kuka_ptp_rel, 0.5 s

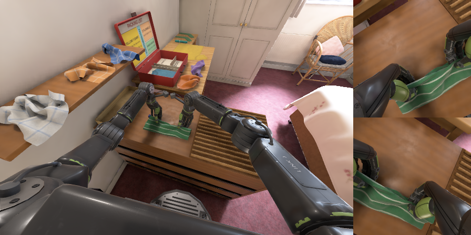R joints 68 -5 -83 42 75 -73 60, 513 89 723, -58 26 -77, 78 -8 -62, 1, tips 15 41 123, 21 57 125, 4 58 125, -12 53 122, -27 55 109. L joints 47 20 -28 58 43 -97 13, 526 229 724, -62 -13 -77, -78 8 62, 5, tips 15 -38 124, 21 -58 125, 4 -58 125, -12 -61 121, -28 -56 110. Torso joints 350. Base. Head 12 50. Camera 99 18 1314, 63 13 -77, 21 -98 0

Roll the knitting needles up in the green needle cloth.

R: PTP_REL {A1 -0.15, A2 1.14, A3 -0.13, A4 2.69, A5 -0.37, A6 -0.33, A7 1.57}
R: GRIP(14.3)
R: SET_thumb({thumb_x 0.0, thumb_y -14.7, thumb_z 2.9})
R: SET_index({index_x 0.2, index_y 9.4, index_z 1.0})
R: SET_middle({middle_x 0.0, middle_y 4.8, middle_z 0.3})
R: SET_ring({ring_x 0.0, ring_y 8.4, ring_z 0.0})
R: SET_little({little_x -1.1, little_y 7.6, little_z 0.0})
L: PTP_REL {A1 0.34, A2 -0.04, A3 -0.15, A4 -0.55, A5 0.16, A6 -1.07, A7 -0.05}
L: GRIP(14.7)
L: SET_thumb({thumb_x -0.3, thumb_y 9.2, thumb_z 1.2})
L: SET_index({index_x 0.1, index_y -5.9, index_z 0.7})
L: SET_middle({middle_x 0.0, middle_y -4.3, middle_z 0.0})
L: SET_ring({ring_x 0.0, ring_y -2.0, ring_z -0.2})
L: SET_little({little_x 0.1, little_y -5.7, little_z 0.1})
